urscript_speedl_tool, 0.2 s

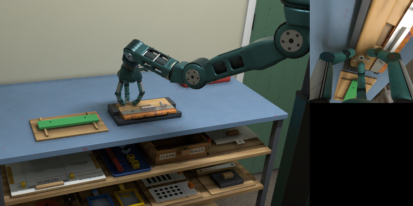R -56 713 1521, 0 100 0, 24 0 -97, 32, tips 0 -25 152, 21 12 152, -22 13 152. Base. Camera 772, 3 43 90, 100 -7 0

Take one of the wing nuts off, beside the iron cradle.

speedl(in_tool([0.004, 0.002, -0.027, 0.00, 0.00, 0.00]), a=5)
rq_move(184)
set_thumb([0.000, 0.000, 0.000])
set_index([0.006, 0.002, 0.001])
set_middle([-0.012, 0.006, 0.006])
set_base([0.000, 0.000, 0.00])
